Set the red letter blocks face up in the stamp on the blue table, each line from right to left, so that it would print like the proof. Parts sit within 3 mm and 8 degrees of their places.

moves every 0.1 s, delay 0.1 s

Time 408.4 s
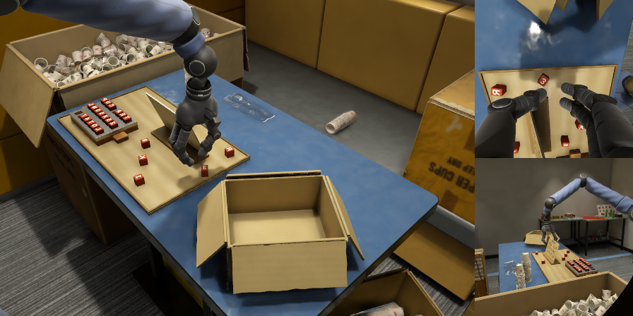C538 R475664461488599498424489436024t500476677i515522678m485522678e423526381

R506507501503469501500
R501506500503472501500
R499504500502479501500
R499502499502487501500
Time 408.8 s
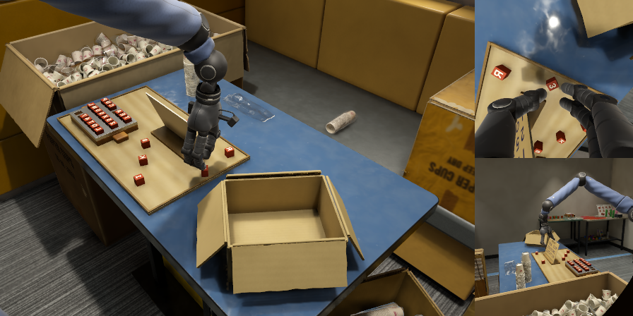C538 R478667462486599497460491409024t500476677i515522678m485522678e423524390

R499500499501494500500
R499499499
hold
R498498499500500500500
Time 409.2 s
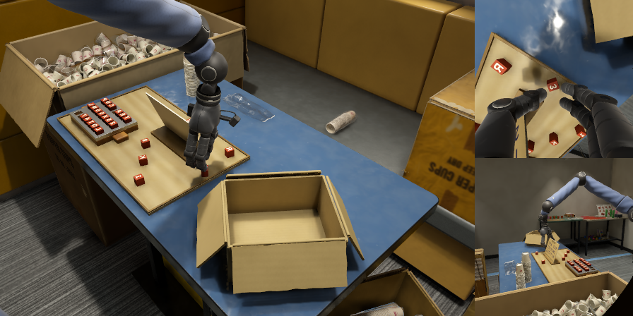C538 R478668462486599496468492406024t500476677i515522678m485522678e423524392

R499499499
R499502500
R499507500
R498510500501499500500
R498511500t500503500i500497500m500498500
